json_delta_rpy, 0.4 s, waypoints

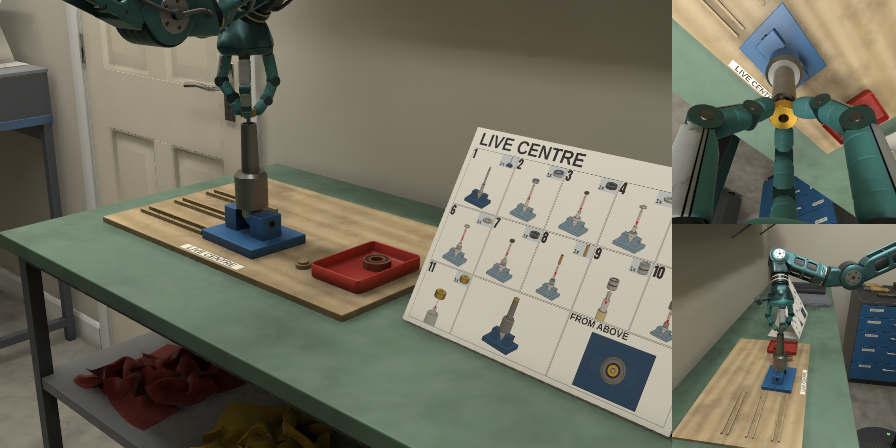R 628 43 253, 0 0 -100, 14 -99 0, 19, tips 0 -18 152, 15 9 152, -16 9 152. Camera -484 -966 552, 76 56 -32, 59 -80 -1

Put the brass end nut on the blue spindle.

{"arm": {"position": {"x": 0.3, "y": 0.3, "z": -9.3}, "grip": 0.03, "thumb": {"thumb_x": 0.0, "thumb_y": 14.8, "thumb_z": -7.2}, "index": {"index_x": -19.0, "index_y": -11.4, "index_z": -11.1}, "middle": {"middle_x": 19.0, "middle_y": -11.4, "middle_z": -11.1}}}
